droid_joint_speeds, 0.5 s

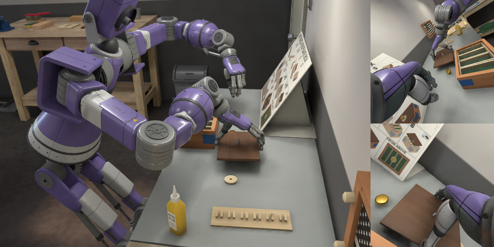R joints 100 32 -79 115 40 -87 75, 517 -33 906, 0 0 -100, 100 8 0, 96, tips 16 -24 117, 21 116 118, 4 116 119, -13 116 117. L joints 127 78 -101 110 119 -47 -40, 477 239 973, 8 -15 -99, -49 85 -17, 14, tips 15 -32 125, 24 -61 125, 7 -61 125, -10 -40 66. Torso joints 397. Base. Camera 587 -1032 1507, -21 86 -46, 98 21 -6

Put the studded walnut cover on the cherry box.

[0.18, -0.20, 0.14, -0.07, 0.16, -0.24, 0.00, 0.00, -0.005, -0.003, -0.001, 0.002, -0.003, 0.001, 0.000, 0.000, 0.000, 0.000, 0.000, 0.000, 0.00, 0.00, 0.00, 0.00, 0.00, 0.00, 0.00, 0.85, 0.000, 0.000, 0.000, 0.000, 0.000, 0.000, 0.000, 0.000, 0.000, 0.000, 0.000, 0.000, 0.000, 0.000, 0.000, 0.000]
